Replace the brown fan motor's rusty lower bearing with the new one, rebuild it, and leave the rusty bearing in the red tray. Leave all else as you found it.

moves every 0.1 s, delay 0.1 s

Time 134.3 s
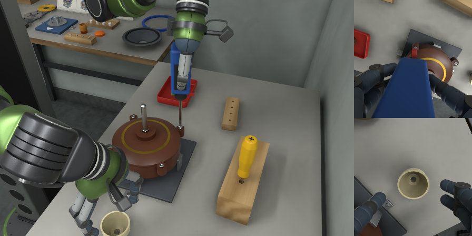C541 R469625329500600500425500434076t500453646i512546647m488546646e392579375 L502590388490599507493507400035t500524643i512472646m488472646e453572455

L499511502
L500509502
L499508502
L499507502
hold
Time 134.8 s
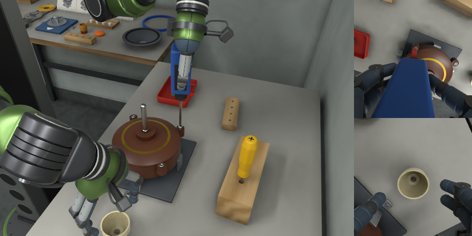C541 R469626329500600500425500434076t500453646i512546647m488546646e392579375 L502590388490599507493507400035t500523642i512472646m488472646e453571455

hold
hold
hold
hold
hold
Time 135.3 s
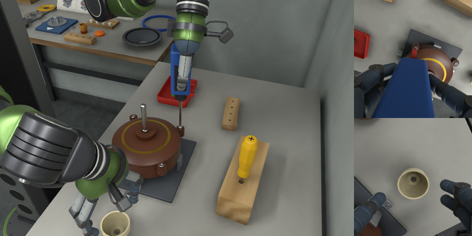C541 R469625329500600500425500434076t500453646i512546647m488546646e392579375 L502591388490599507493507400035t500524642i512472646m488472646e453572455

L499506502
hold
hold
hold
hold
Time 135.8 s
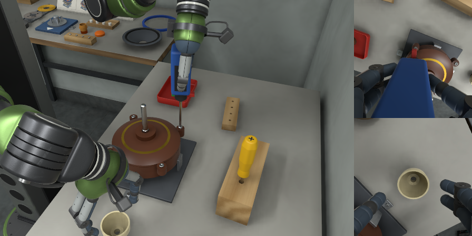C541 R469625329500600500425500434076t500453646i512546647m488546646e392579375 L502591388489599507493507400035t500524642i512472646m488472646e453572455

hold
L498506502
hold
hold
hold
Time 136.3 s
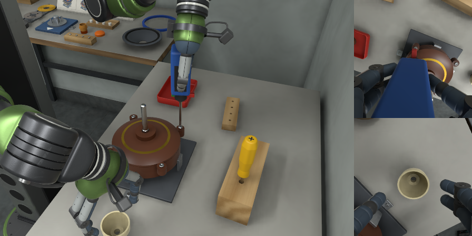C541 R469625329500600500425500434076t500453646i512546647m488546646e392579375 L502591388489599507493507400035t500524642i512472646m488472646e452572455

hold
hold
L499506502
hold
hold
